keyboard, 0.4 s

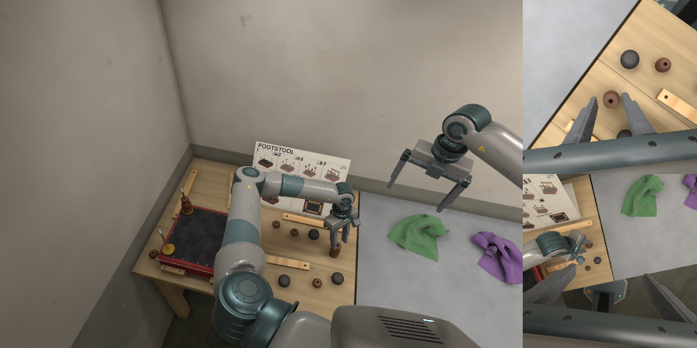R 450 660 488, 0 100 0, 82 0 -57, 128. L 340 1074 548, 13 97 -22, -85 0 -52, 47. Base. Camera 1176, 2 76 64, 100 -3 0

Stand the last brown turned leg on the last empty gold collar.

R> a1 L> f4
